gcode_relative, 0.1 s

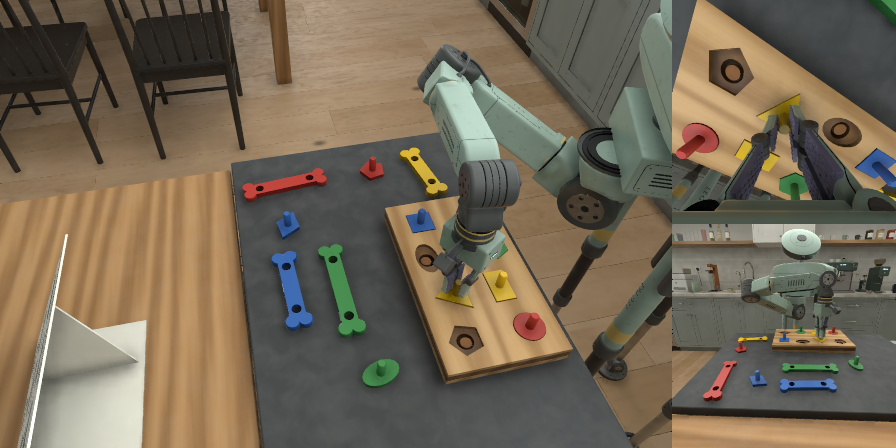R 465 240 72, 0 0 -100, 83 -56 0, 14. Base. Camera 555 789 822, 15 -64 -75, -98 -22 -1

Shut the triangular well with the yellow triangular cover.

G91 G1 X0.0 Y0.0 Z0.0 A0.0 B0.0 C0.0 S8.0
